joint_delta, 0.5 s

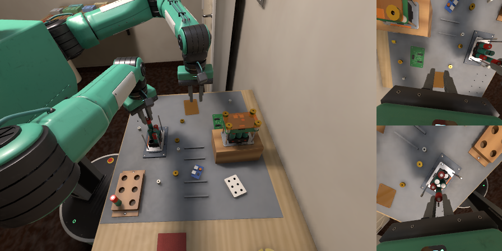R joints 100 2 -101 106 -83 77 133, 413 117 112, 0 0 -100, -51 -86 0, 17. L joints 102 43 -99 102 98 -87 -17, 586 203 169, -1 0 -100, -97 -26 1, 23. Torso joints 577. Base. Camera 707 -286 592, -21 63 -75, 97 24 -7

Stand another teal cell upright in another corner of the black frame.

R495498494500493496502483 L500501500500500500500500 B500500500
